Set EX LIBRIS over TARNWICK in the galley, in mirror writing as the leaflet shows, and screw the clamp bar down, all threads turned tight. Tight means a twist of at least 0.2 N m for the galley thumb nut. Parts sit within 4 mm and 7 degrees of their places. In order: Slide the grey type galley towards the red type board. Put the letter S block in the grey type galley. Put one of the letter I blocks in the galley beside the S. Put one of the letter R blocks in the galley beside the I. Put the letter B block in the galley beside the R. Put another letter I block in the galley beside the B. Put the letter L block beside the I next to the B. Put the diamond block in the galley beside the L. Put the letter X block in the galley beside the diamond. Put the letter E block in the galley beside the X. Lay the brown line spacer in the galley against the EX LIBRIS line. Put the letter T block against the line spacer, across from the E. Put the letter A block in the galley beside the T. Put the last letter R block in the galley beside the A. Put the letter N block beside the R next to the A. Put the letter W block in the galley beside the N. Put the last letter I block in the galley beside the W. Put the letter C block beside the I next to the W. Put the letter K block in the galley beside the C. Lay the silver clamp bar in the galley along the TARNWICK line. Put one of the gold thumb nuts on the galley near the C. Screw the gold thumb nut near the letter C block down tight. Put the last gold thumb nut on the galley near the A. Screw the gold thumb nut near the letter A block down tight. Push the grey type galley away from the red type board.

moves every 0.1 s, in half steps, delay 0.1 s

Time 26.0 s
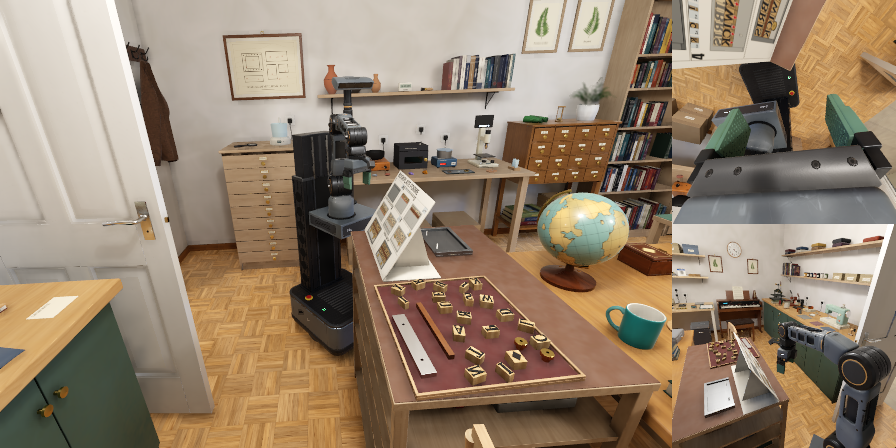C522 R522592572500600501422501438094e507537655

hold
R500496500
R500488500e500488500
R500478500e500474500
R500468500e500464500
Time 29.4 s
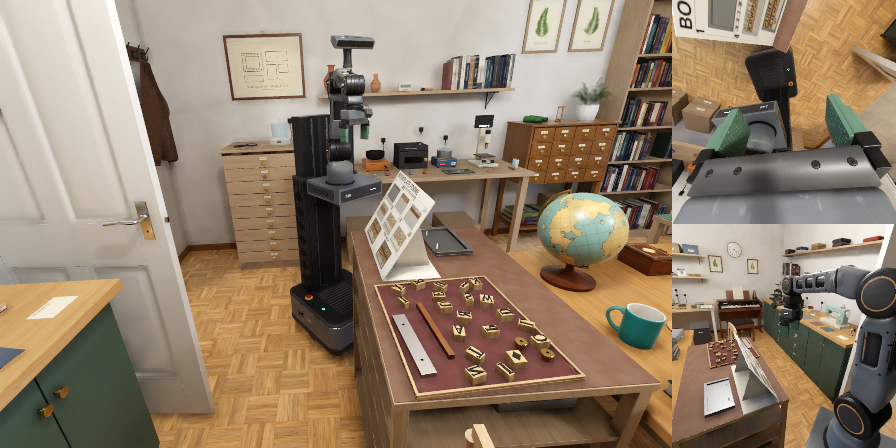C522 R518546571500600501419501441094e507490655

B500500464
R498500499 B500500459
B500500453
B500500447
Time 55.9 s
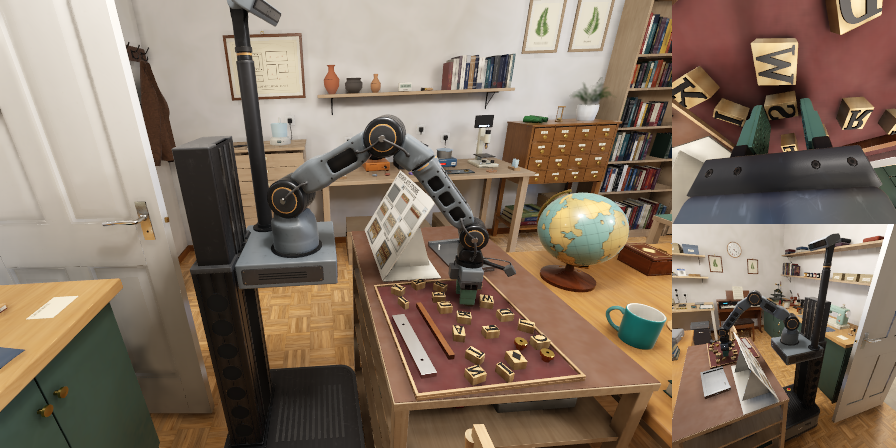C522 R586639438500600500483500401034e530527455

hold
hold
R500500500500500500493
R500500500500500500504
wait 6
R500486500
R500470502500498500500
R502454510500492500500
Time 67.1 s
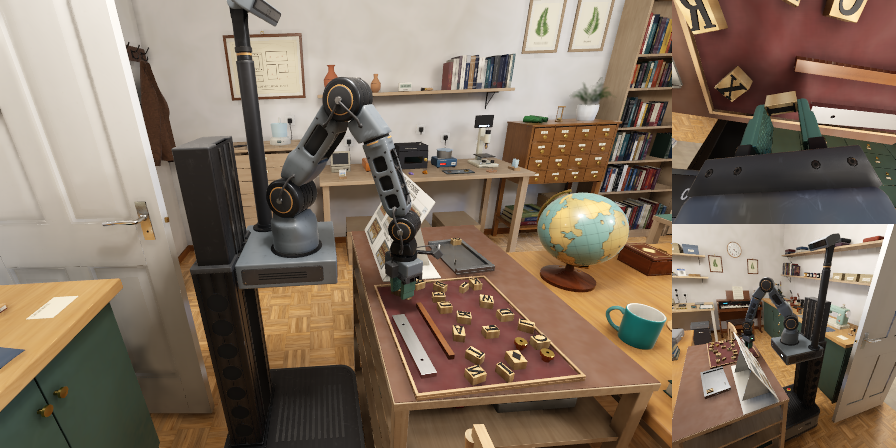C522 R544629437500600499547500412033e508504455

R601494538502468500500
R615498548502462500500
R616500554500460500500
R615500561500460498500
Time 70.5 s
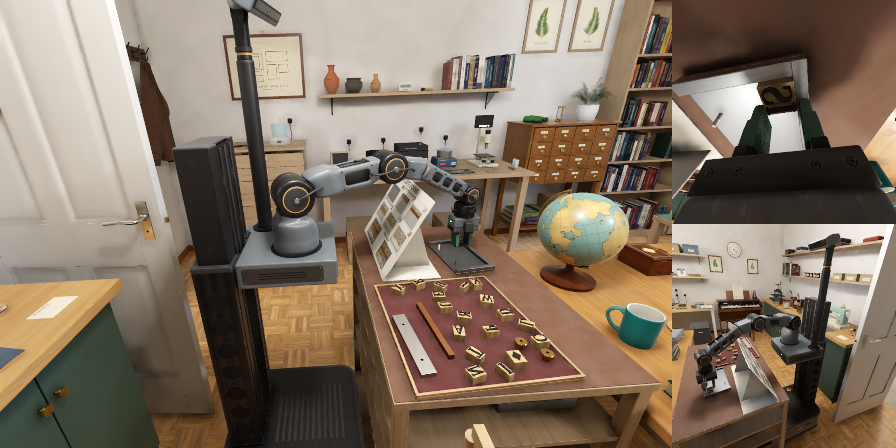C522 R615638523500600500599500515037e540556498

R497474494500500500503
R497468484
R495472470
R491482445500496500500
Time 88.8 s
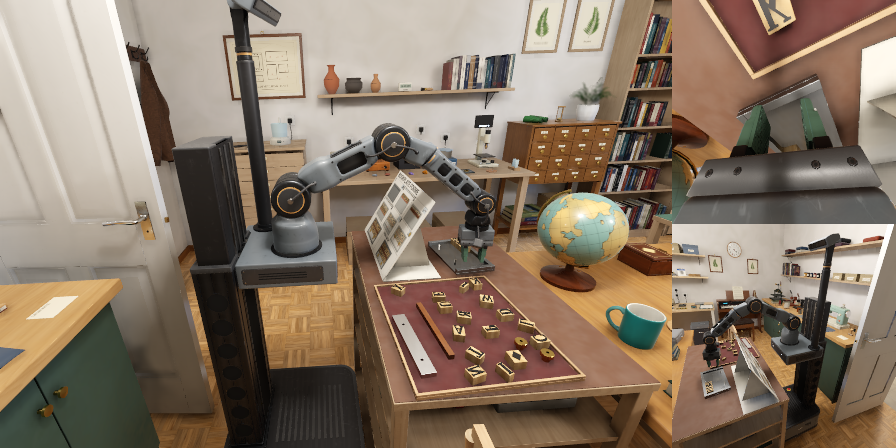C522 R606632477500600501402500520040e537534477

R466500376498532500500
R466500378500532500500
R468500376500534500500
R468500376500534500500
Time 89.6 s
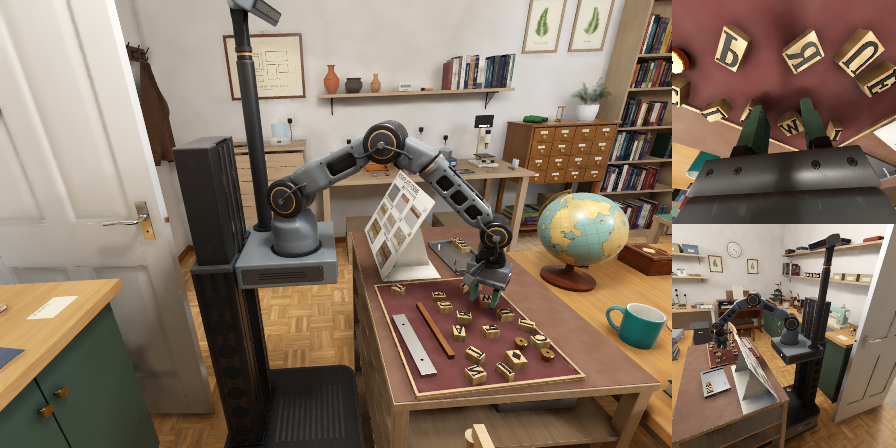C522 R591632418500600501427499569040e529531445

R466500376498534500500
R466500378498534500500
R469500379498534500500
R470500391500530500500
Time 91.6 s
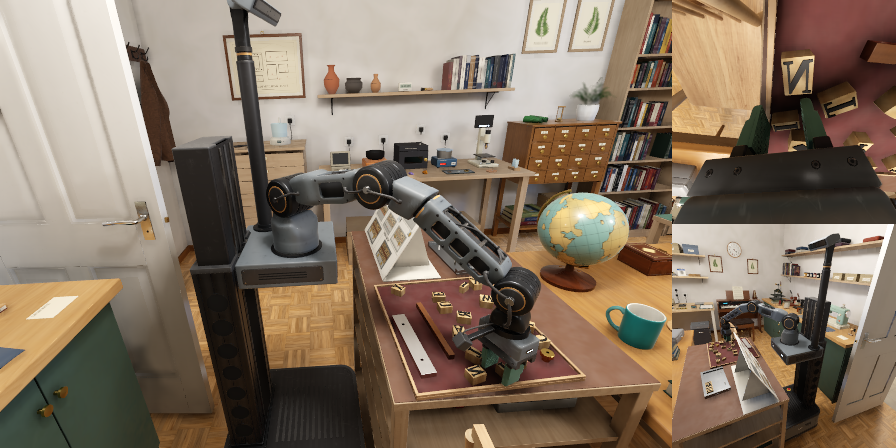C522 R579639373500600500461500592040e523549423

R500500500500500500487
R500500500
R500500500
hold
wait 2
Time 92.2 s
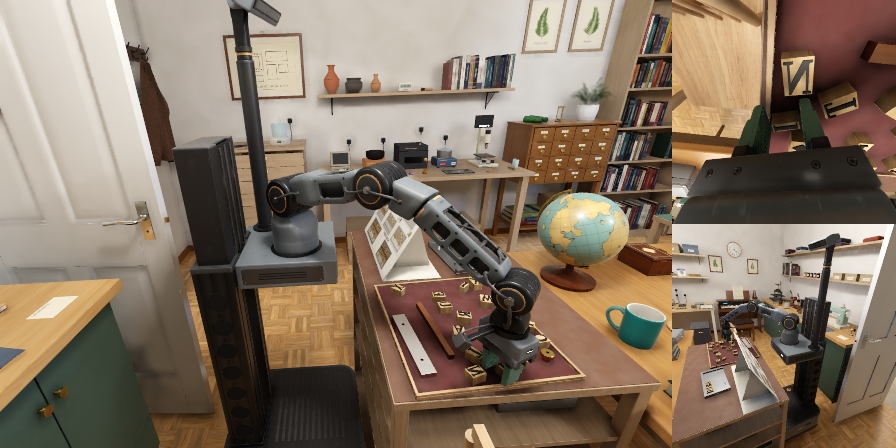C522 R579639373500600500461500592033e523549423

hold
R500500500500500500493
R500500500500500500504
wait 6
R500486500
R500470502
R502452512500498500500
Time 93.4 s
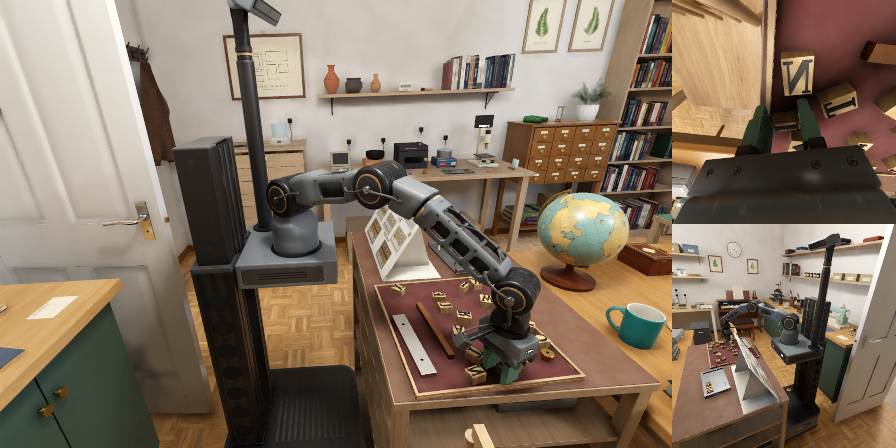C522 R579638373500600500461500592033e523549423

R508446525500494500500
R517460554500484500500
R523480581500476500500
R529492605500470500500
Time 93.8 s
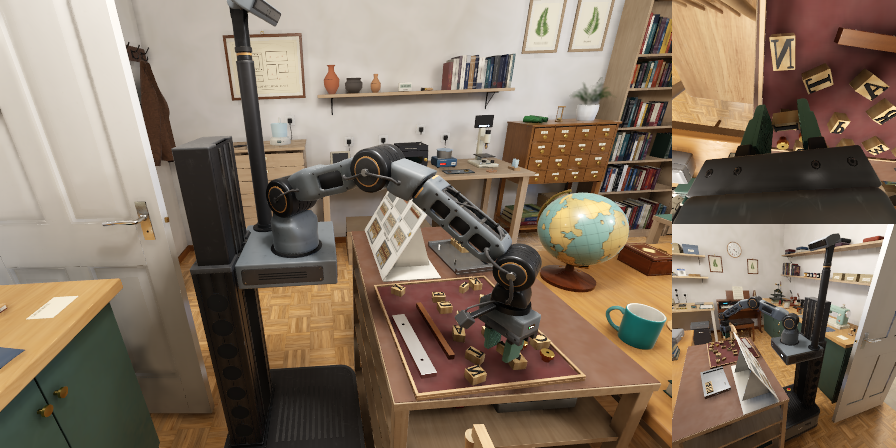C522 R581628380500600500456500590033e523539428

R533498620502466502500
R534500626502464502500
R534500626500464500500
R534500626500464500500
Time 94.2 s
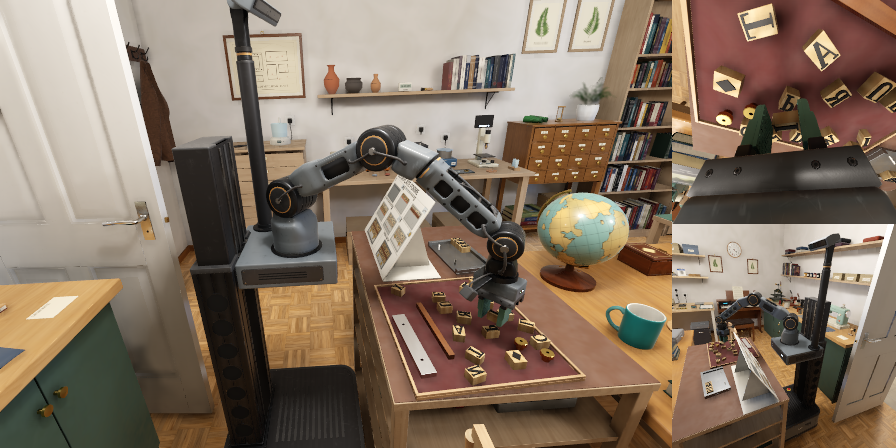C522 R589627409500600500432500573033e527529444

R536500626502464500500
R536500626502464500500
R534500626500464500500
R534500626500464500500
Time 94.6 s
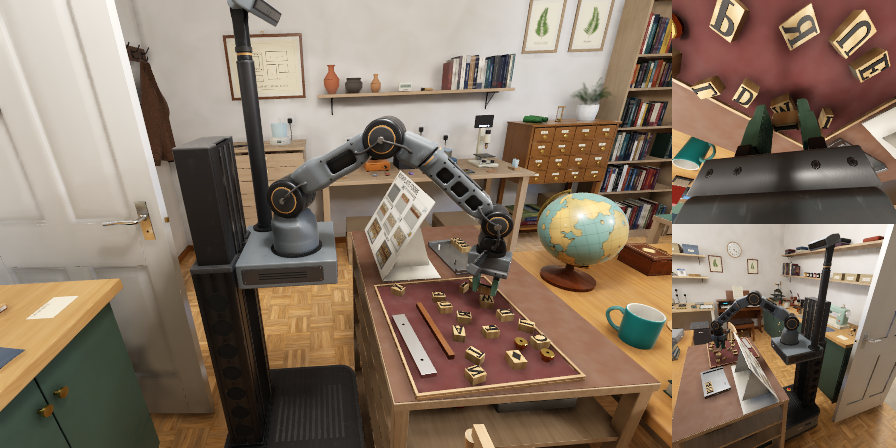C522 R596627433500600500416500554033e530527454

R536500626502464500500
R536500626502464500500
R534500626500464500500
R534500626500464500500
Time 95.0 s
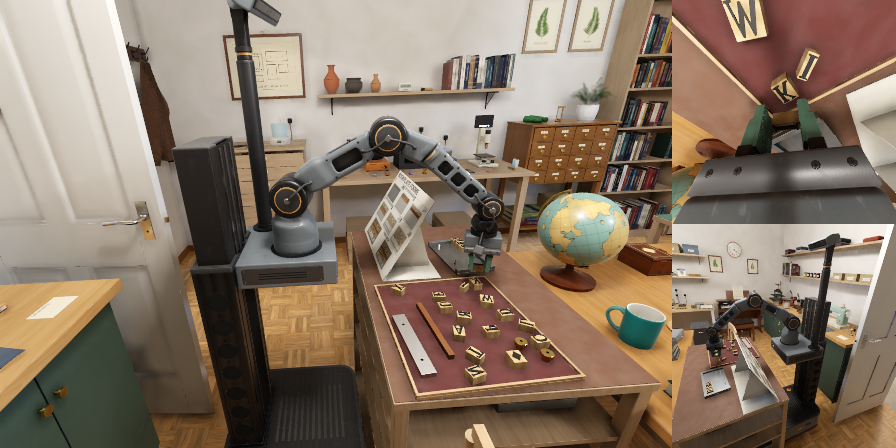C522 R605627465500600500403500525033e535530471

R534500624502464500500
R533500618502466500500
R532500608500468500500
R526506587500474500500
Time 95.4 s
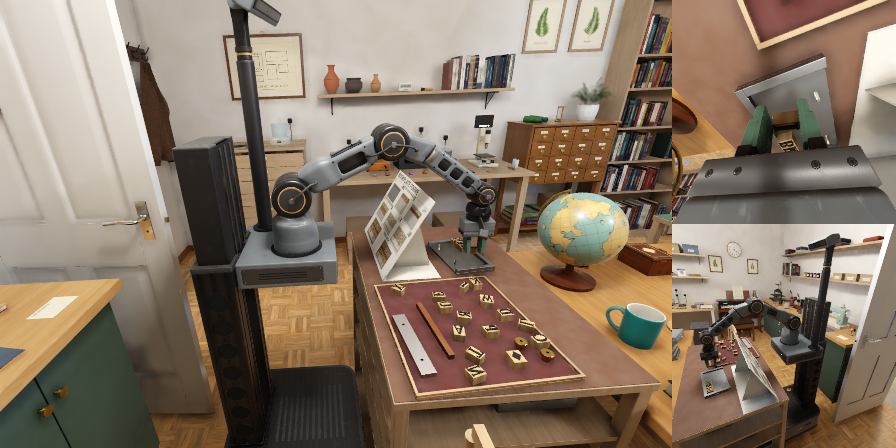C522 R612627492500600500400500498033e538538484

R518514564502482500500
R510528537502490498500
R505538517500494498500
R503534506500498500500
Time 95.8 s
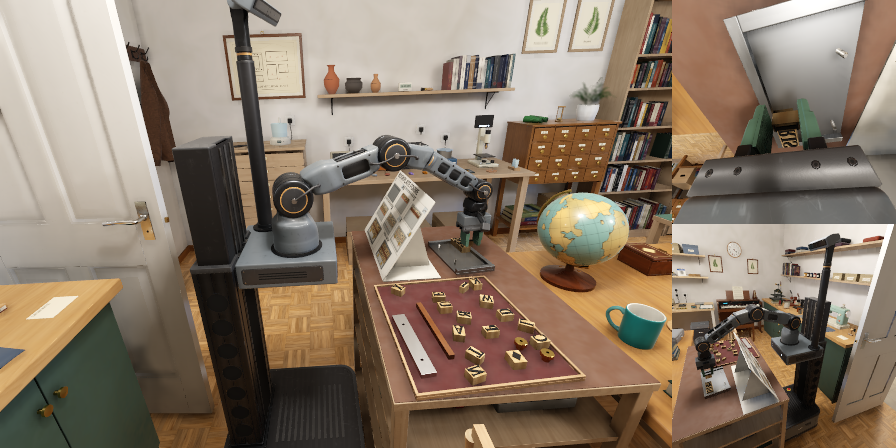C522 R615631504500600500401500486033e540544489

R502526502
R505520505
R510516513
R508512511
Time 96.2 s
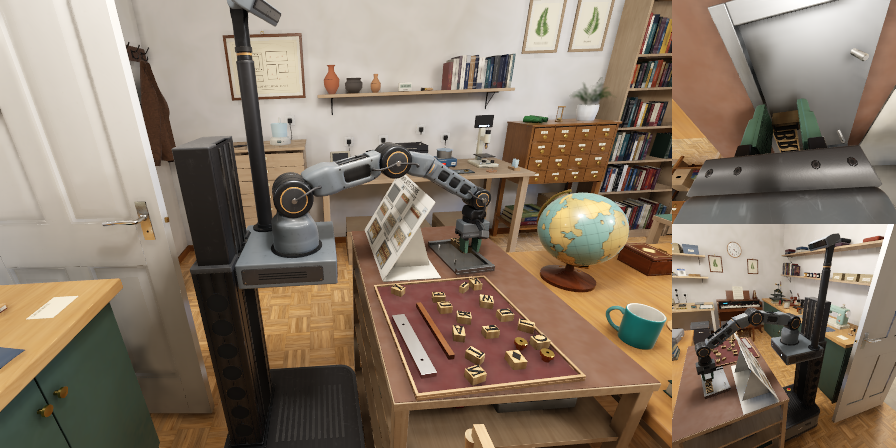C522 R616637506500600500401500486033e542552490

hold
R500500500
R500500498500500500510
R500500498500500500504
hold
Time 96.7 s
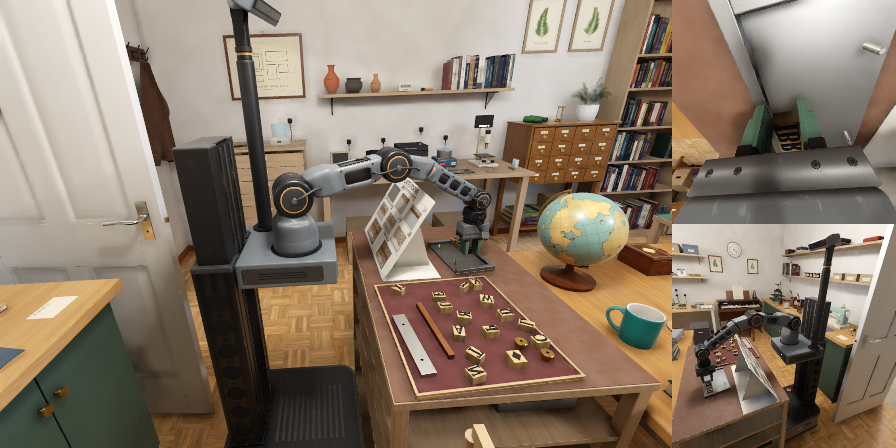C522 R617638507500600500401500485033e542553490

hold
hold
hold
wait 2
R500488498
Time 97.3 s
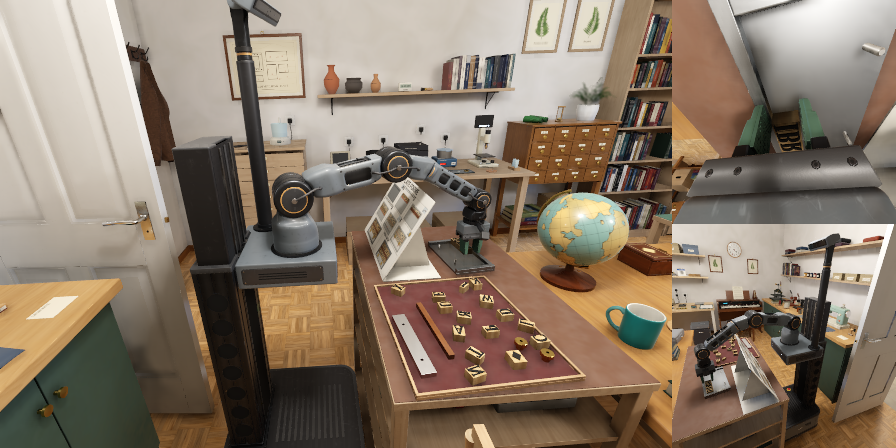C522 R617638507500600500401500486037e542553490

R499474494500500500503
R497468484500502500500
R498472472500506500500
R497484446500510500500
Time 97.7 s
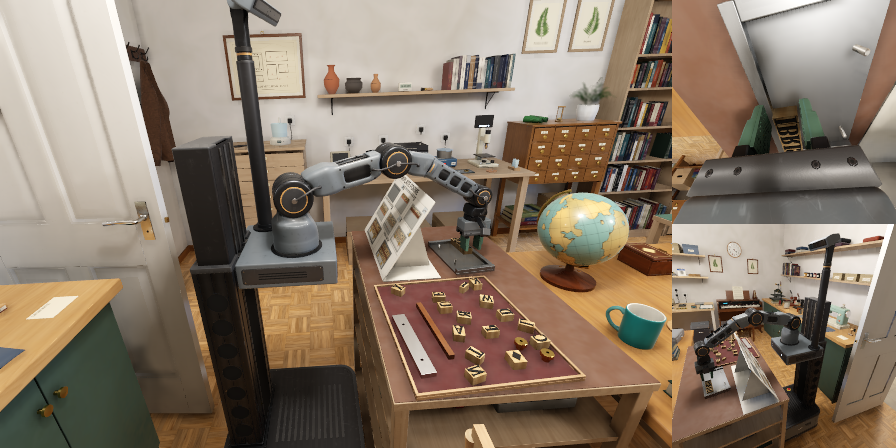C522 R617634505500600500401500486037e541549489

R497494417500516500500
R495500393500520500500
R495500379500524500500
R494498375500524500500
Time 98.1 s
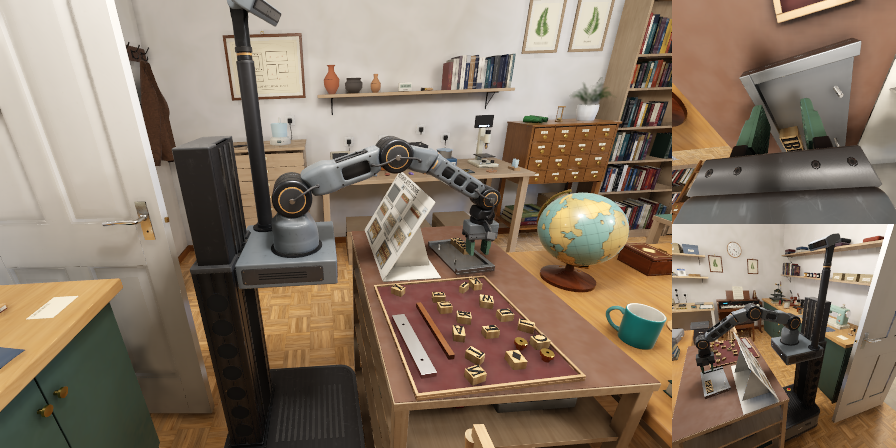C522 R616632485500600500400500500040e541542477

R494500373500524500500
R494500371500524500500
R494500373500524500500
R494500375500526500500
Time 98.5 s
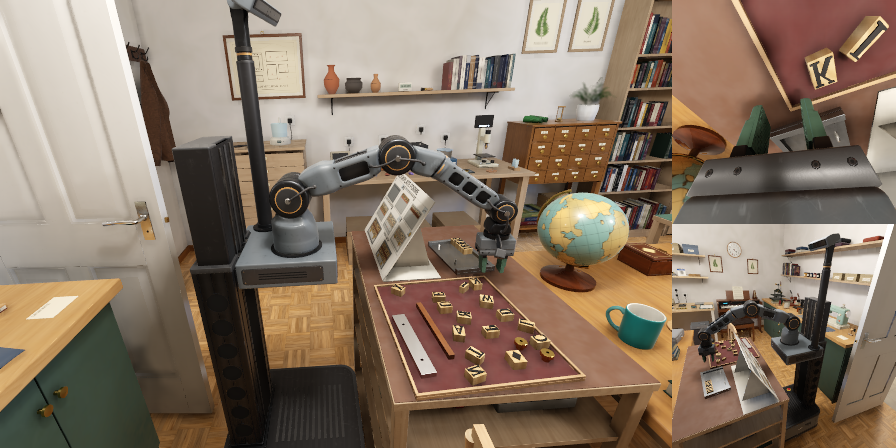C522 R614632456500600500402500519040e540542463

R494500375498526500500
R494500373498524500500
R494500377500524500500
R496500389500522500500
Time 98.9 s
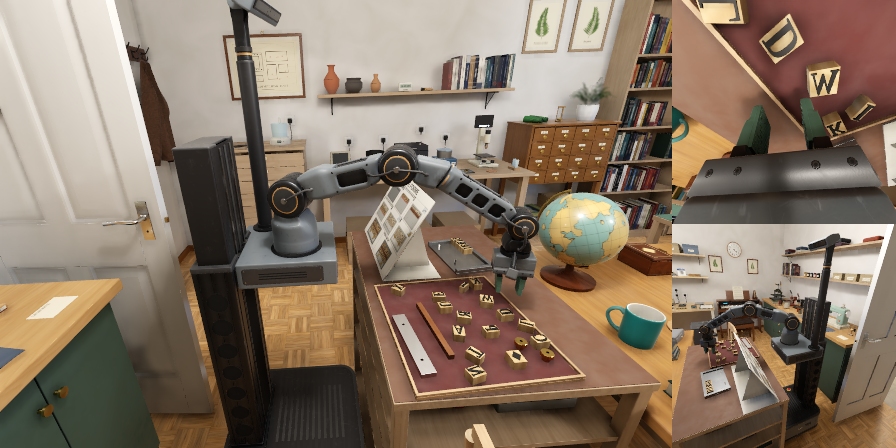C522 R613632428500600500407500537040e539550449

R497500407498518500500
R497500432498512500500
R497502454500508500500
R498504476
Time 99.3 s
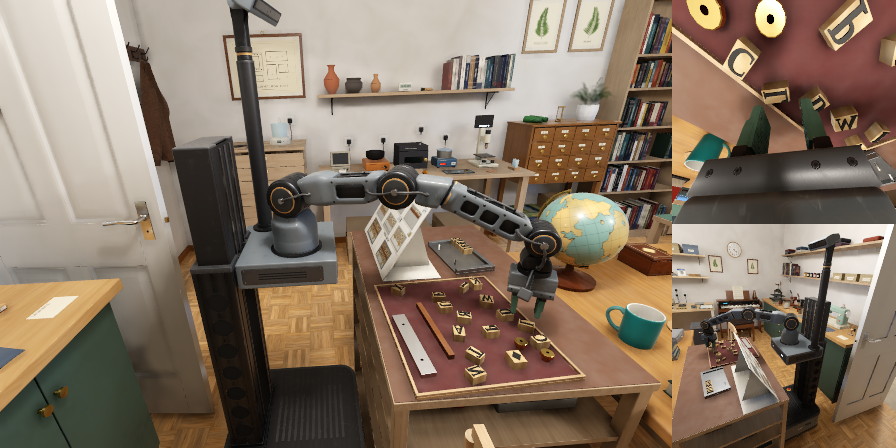C522 R613632411500600500412500548040e538558443

R501506492
R502504500498502500500
hold
hold
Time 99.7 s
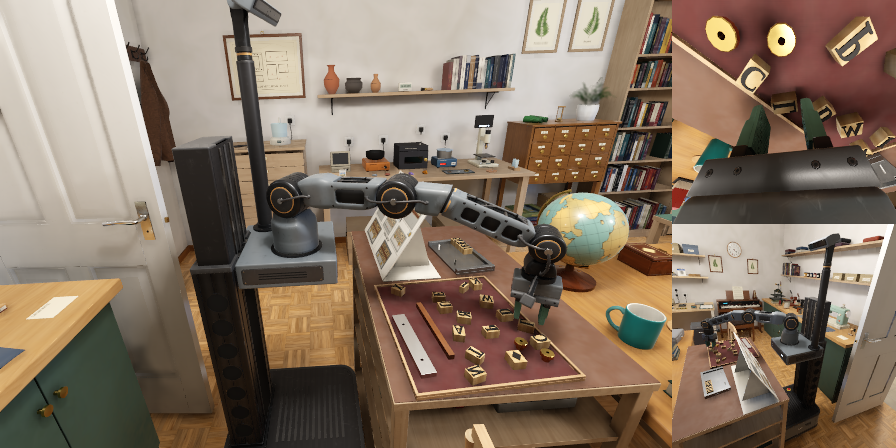C522 R613633408500600500413500550040e538562442

hold
R500508500
R500518502
R500526502
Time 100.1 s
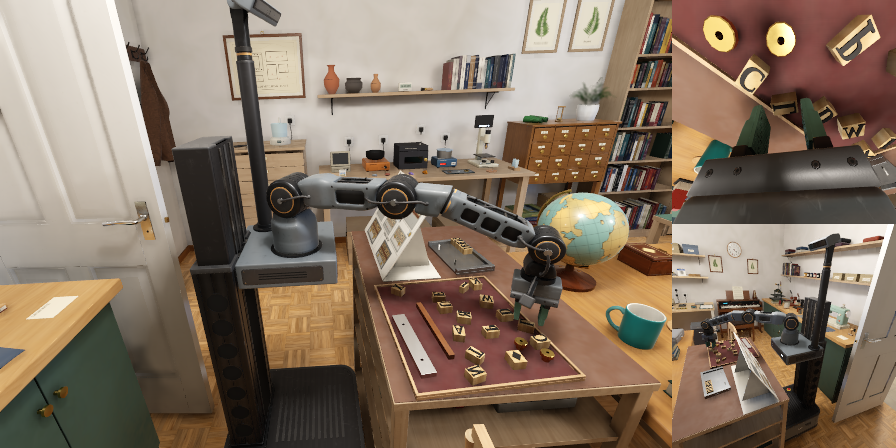C522 R613634408500600500413500550040e538563442

R500524500
R500518500
R500510500
R500506500
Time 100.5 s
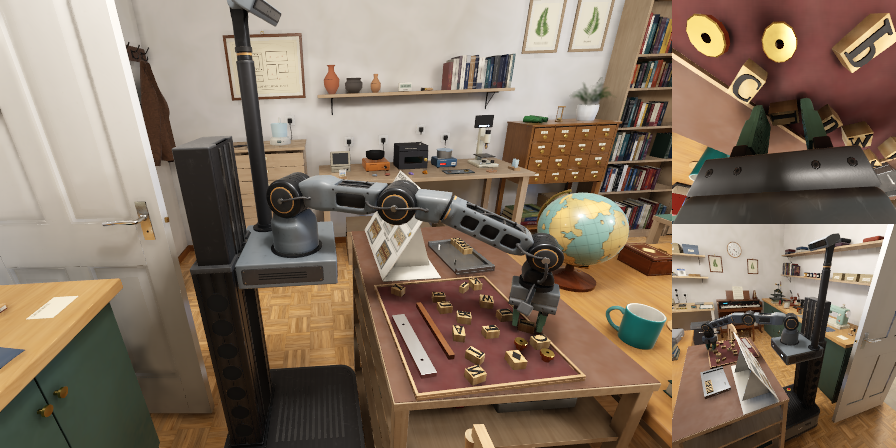C522 R613639408500600500413500550040e538567442

hold
hold
R500498500500500500487
hold
R500500500
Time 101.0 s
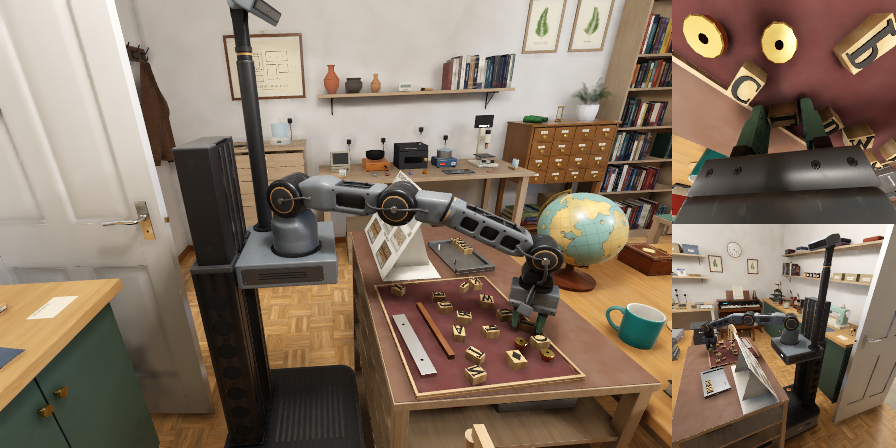C522 R613639408500600500413500550040e538567442

hold
hold
hold
R500500500500500500493
R500500500500500500504
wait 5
R500486500
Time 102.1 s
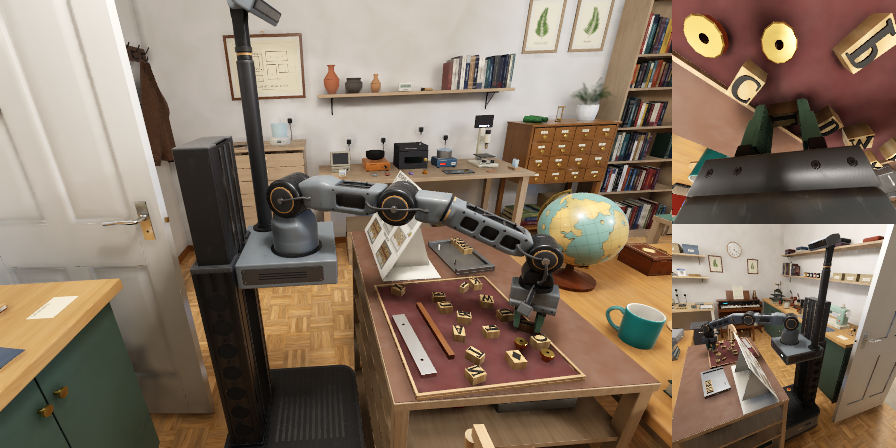C522 R613639408500600500413500550033e538567442

R500470502
R500454512500496500500
R500446528500494500500
R501460557500488500500
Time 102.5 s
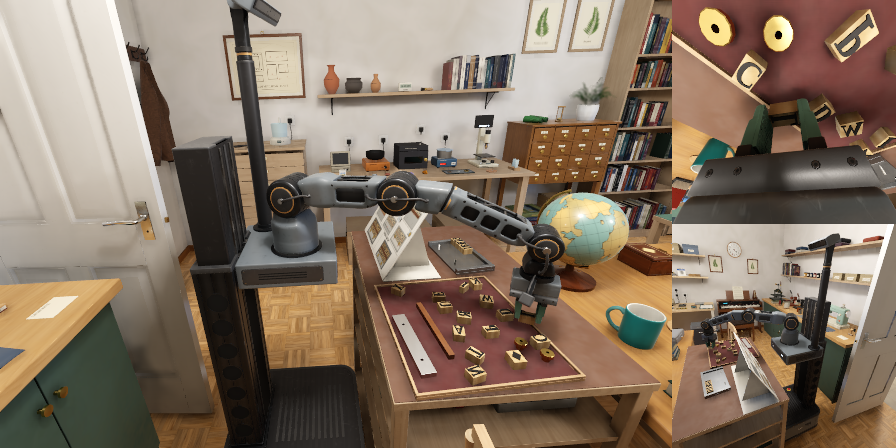C522 R613631410500600500413500548033e538561442

R504480586502482500500
R506492612500478500500
R504498627500476500500
R503500633500474500500
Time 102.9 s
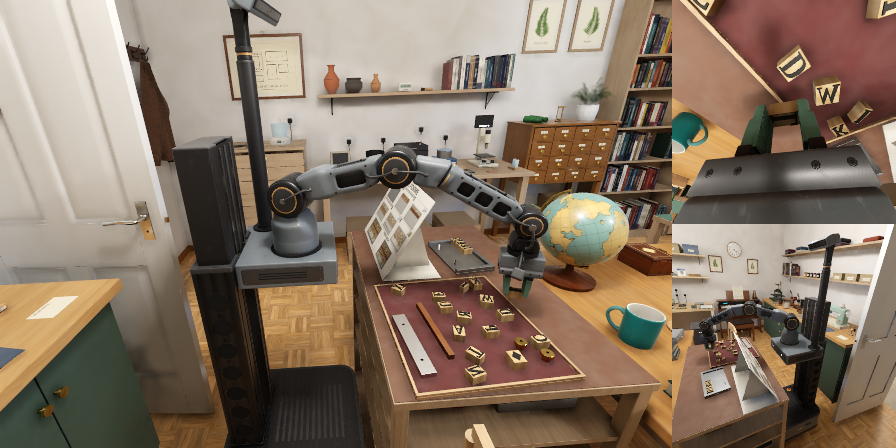C522 R614627434500600499406500533033e538543455

R505500633502472502500
R505500631502472502500
R505500631500474500500
R505498631500474500500
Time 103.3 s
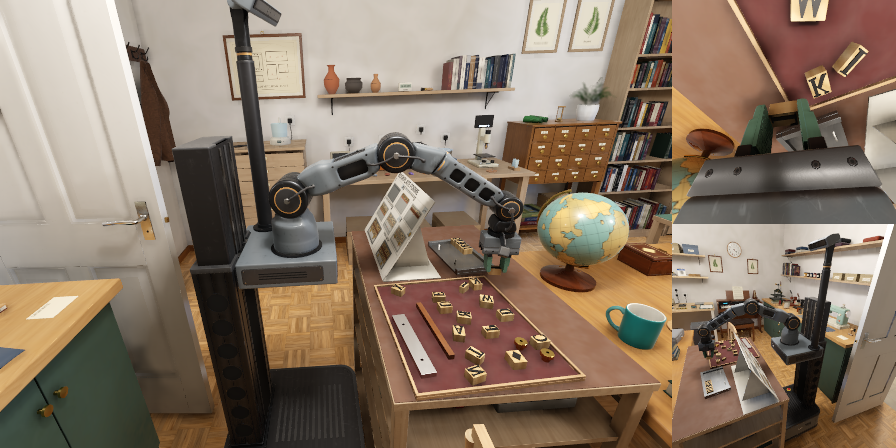C522 R614627460500600500401500515033e539539465

R505498633502474500500
R506500625502474500500
R504502615500476500500
R505506592500482500500
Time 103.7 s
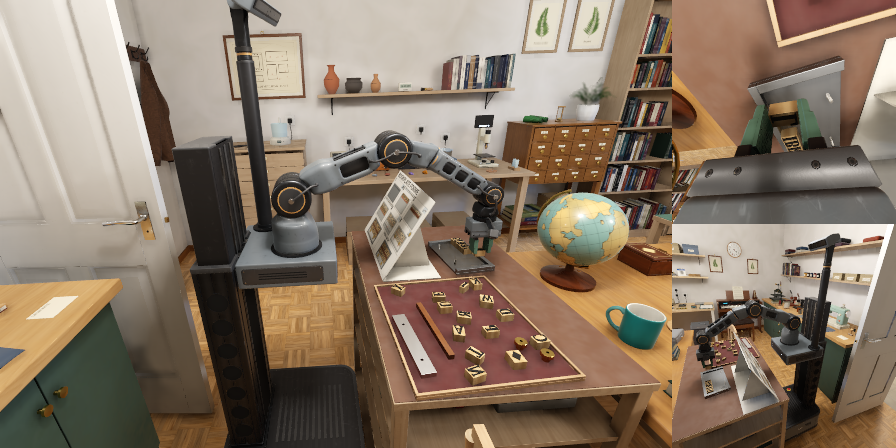C522 R615627489500600500400500495033e539539479

R503512568502486500500
R502526538502492500500
R501540518500496500500
R501536506
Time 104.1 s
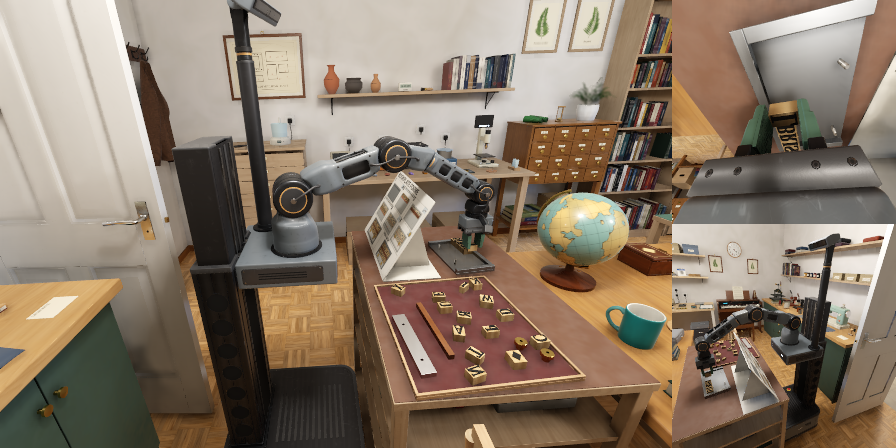C522 R616633502500600500401500486033e541546488

R500526502
R505520505
R510516511
R509510507
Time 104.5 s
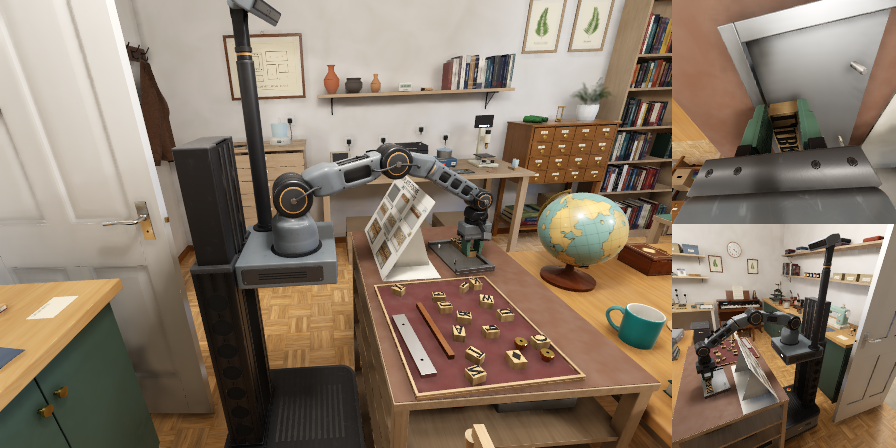C522 R617637503500600500401500485033e542550488

R504504501
hold
R500500498500500500510
R499500496500500500504
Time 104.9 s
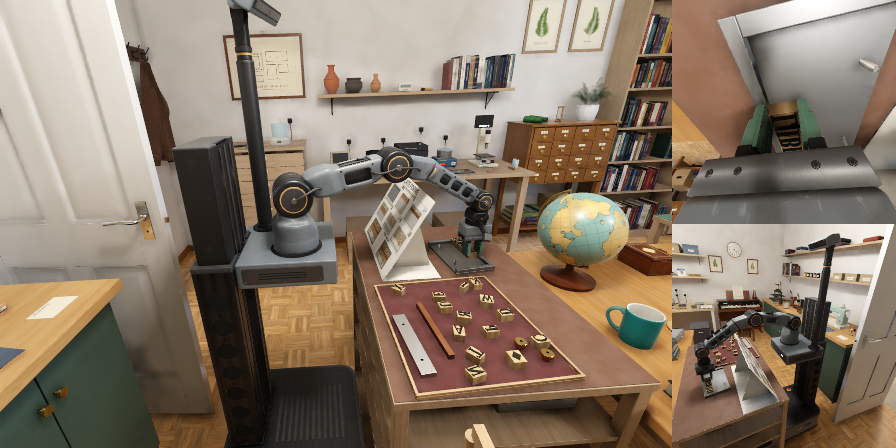C522 R617638504500600500401500485033e542552489

hold
hold
hold
hold
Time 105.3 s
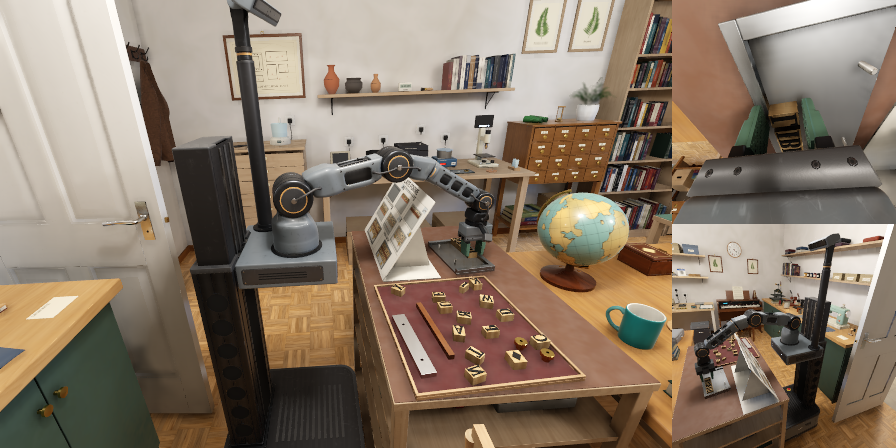C522 R617638503500600500401500485038e542552488

hold
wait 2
R500488498
R499476494500500500503
R496470486500496500500
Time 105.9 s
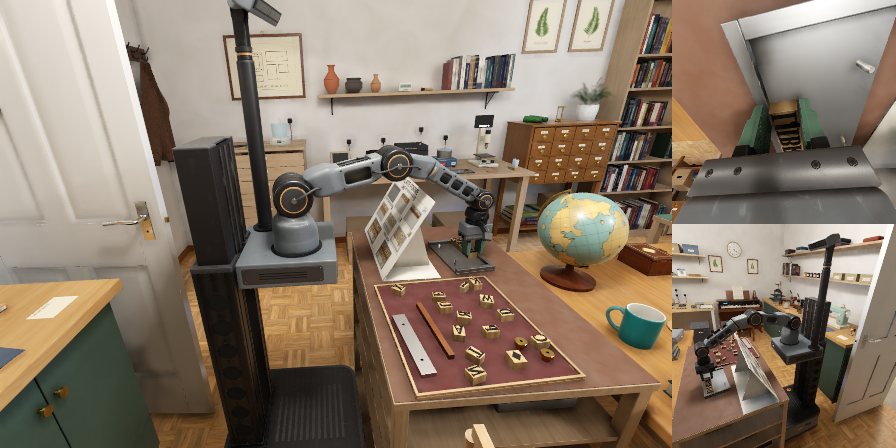C522 R617636503500600500401500485037e542551488

R494470475500492500500
R490482451500482500500
R484494424500474500500
R478500400500466500500
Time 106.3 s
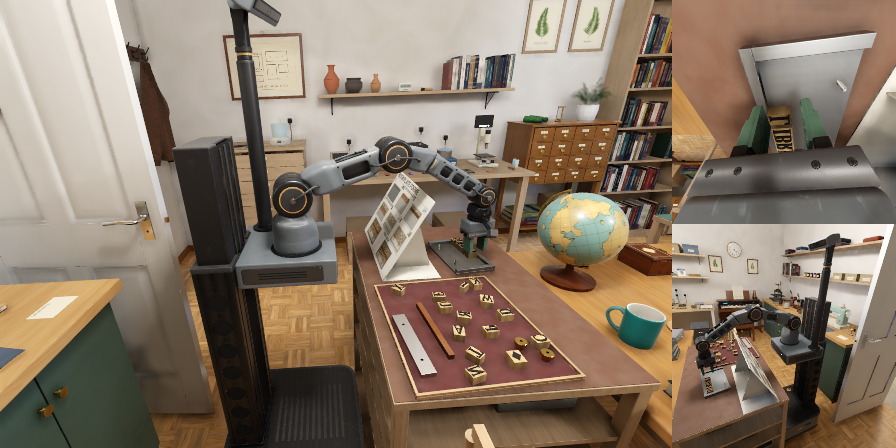C522 R615632494500600500403500475040e541544485

R476500386500460500500
R473500381498458500500
R472500379498456500500
R472500379500456502500
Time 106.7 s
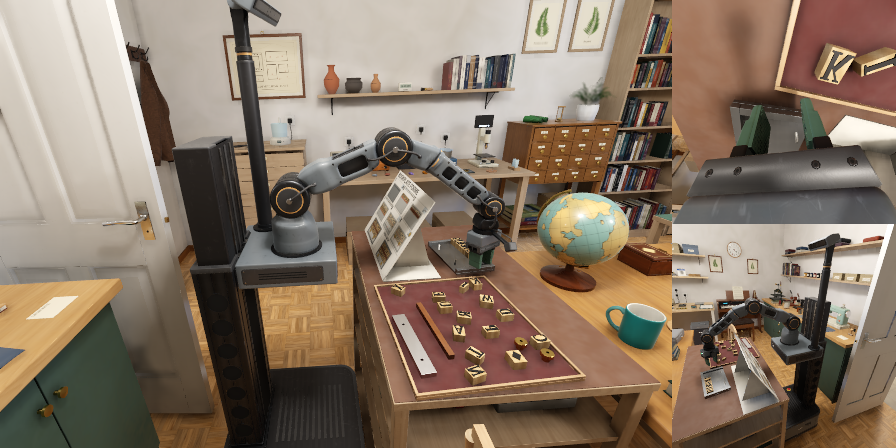C522 R609632466501600500418501443040e538536470

R472500379500458502500
R472500379498458500500
R475498380498456500500
R475498380498456500500
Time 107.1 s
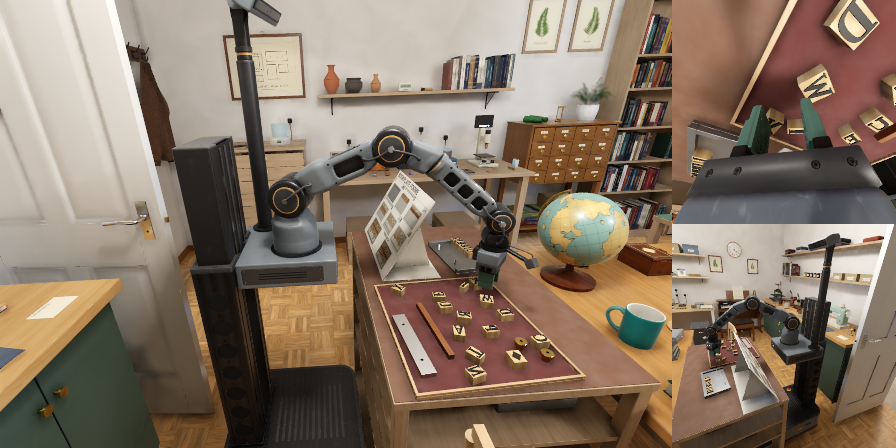C522 R604632442500600500437500422040e536534459

R472500379498458500500
R473500381498458500500
R473500381500456500500
R472502379500456500500
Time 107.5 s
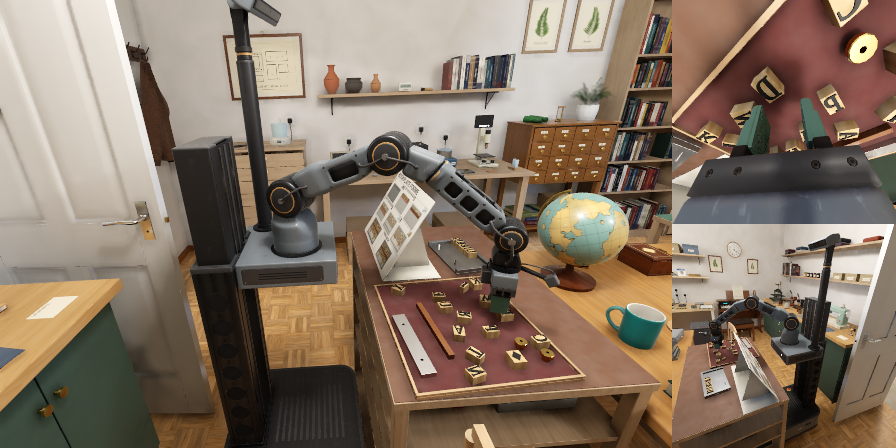C522 R597632412500600501470501405040e532538443

R475500382498458500500
R477500396498464502500
R480500414498470500500
R486500437498476500500
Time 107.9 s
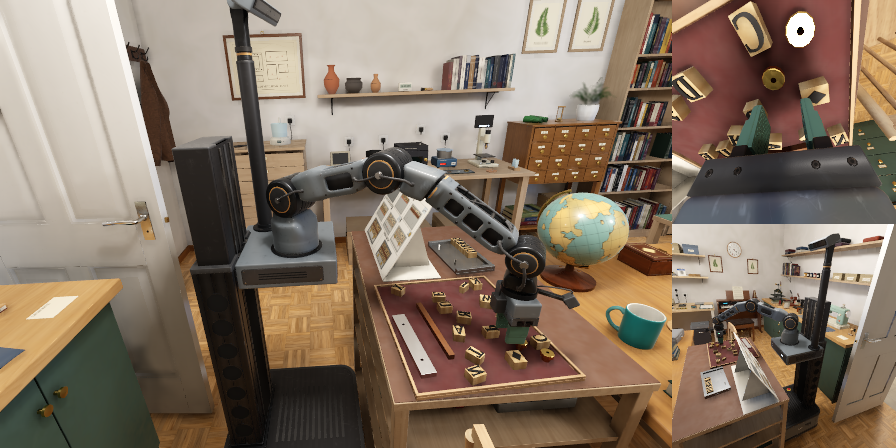C522 R593632391500600501495501400040e529544434

R491500457498484500500
R497504478500492500500
R499506494
hold
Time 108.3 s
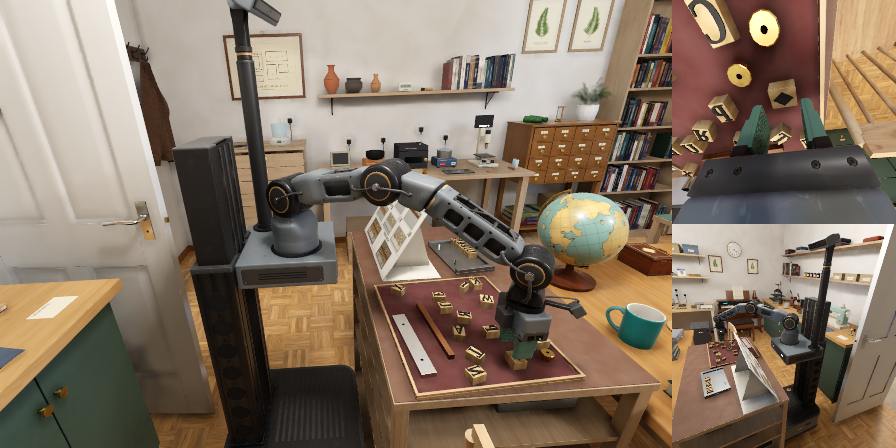C522 R591632383500600500506500400040e528549429

hold
R500500500
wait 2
R500510500
R502520500
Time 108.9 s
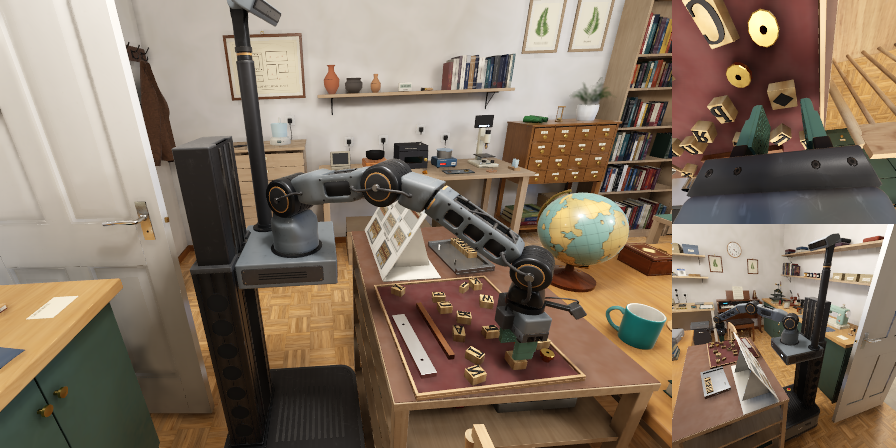C522 R591633383500600500506500400040e528550429

R502524500
R502522500
R500518500
R500512500
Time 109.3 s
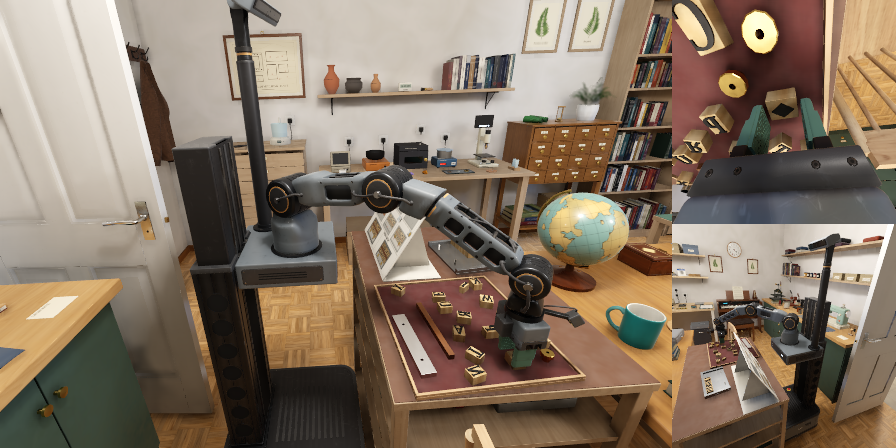C522 R591638383500600500506500400040e529553428

hold
hold
R500500500500500500487
hold
hold
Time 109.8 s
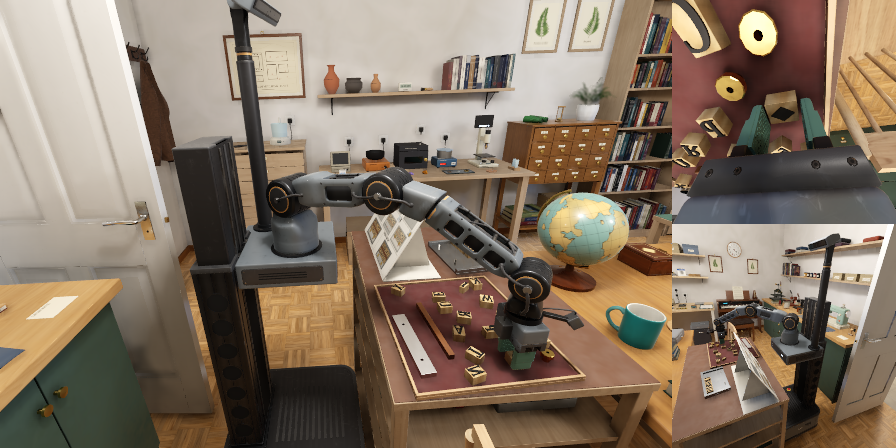C522 R591639383500600500506500400040e529554428

hold
hold
hold
R500500500500500500493
R500500500500500500504
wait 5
R500486500
R500472502
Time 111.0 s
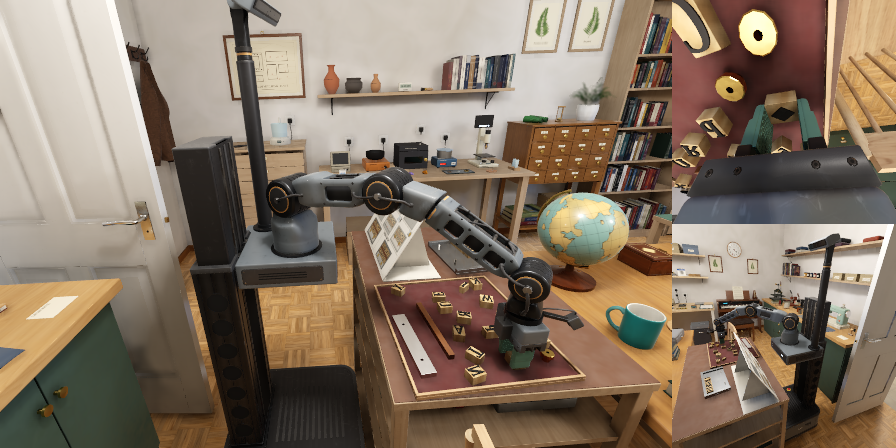C522 R591639383500600500506500400033e529555428

R502456510500496500500
R506446523500490500500
R512458549500480500500
R516478574500468500500
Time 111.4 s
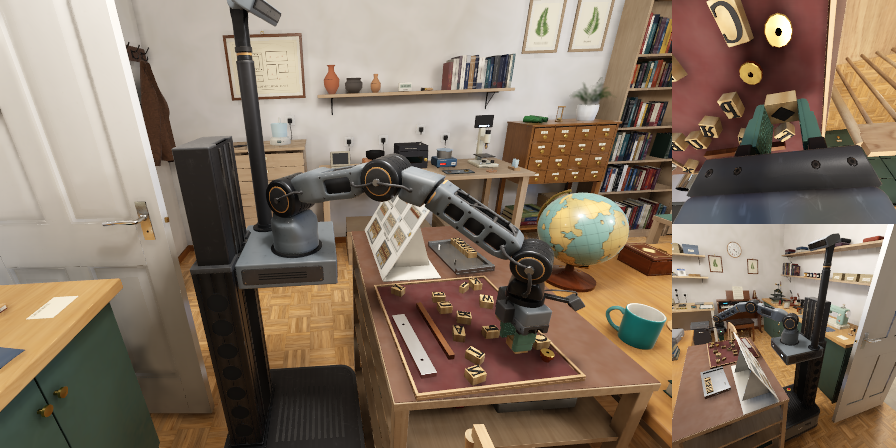C522 R592629386500600500512500401033e528547430

R524492599500458500500
R529498617500450500500
R528500623500448502500
R528500623500448502500
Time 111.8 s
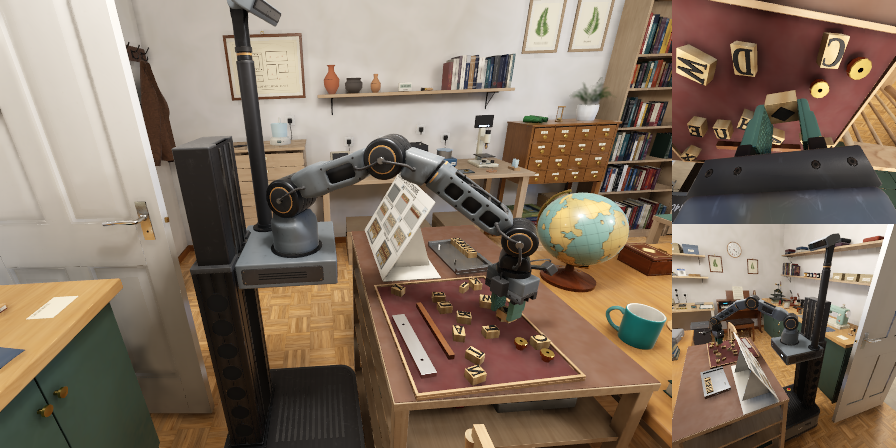C522 R598627409500600500544500410033e530537440

R530500621500448500500
R530500623500448500500
R530498623500448500500
R528500623502448500500
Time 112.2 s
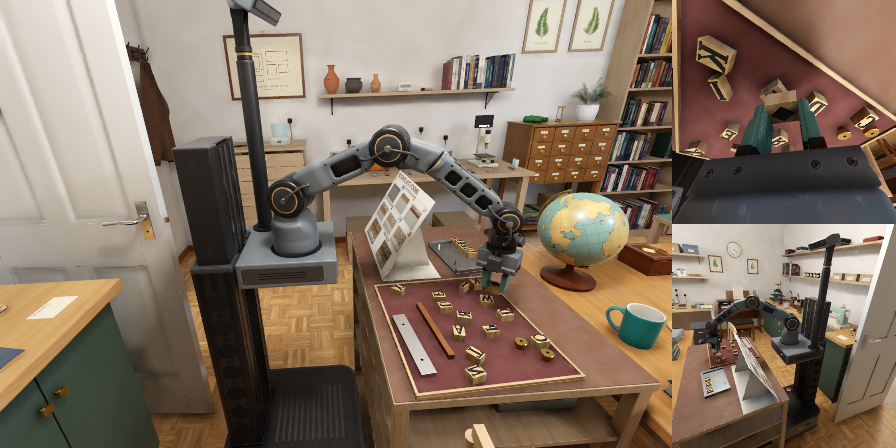C522 R605627440500600499579500439033e534533458

R530500621502450500500
R530500621500450500500
R528500623500448500500
R528500623500448500500
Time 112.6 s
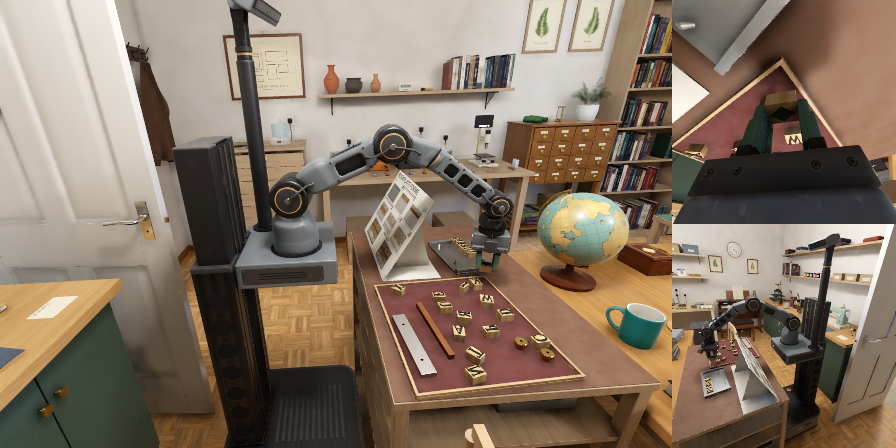C522 R611627468500600499597500475033e537535471

R526500613500452500500
R524502601502458500500
R519506578502466500500
R513514557500476500500
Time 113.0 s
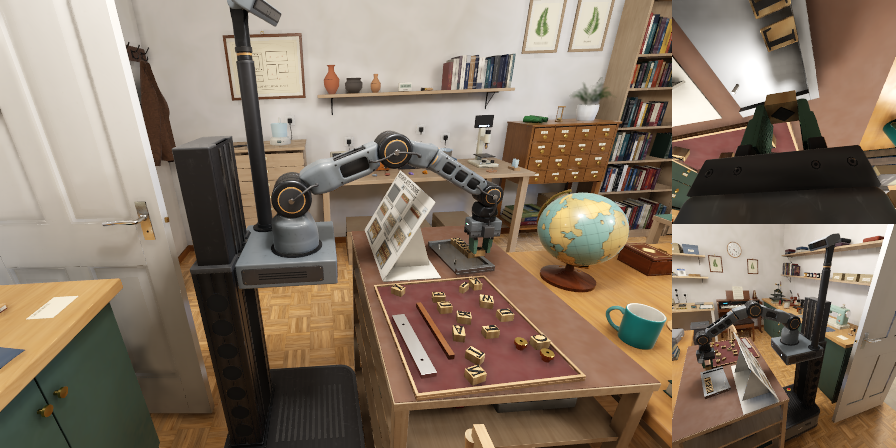C522 R616627489500600500600500505033e539540480

R509528533500486500500
R505540515502494500500
R503534504
R500522500
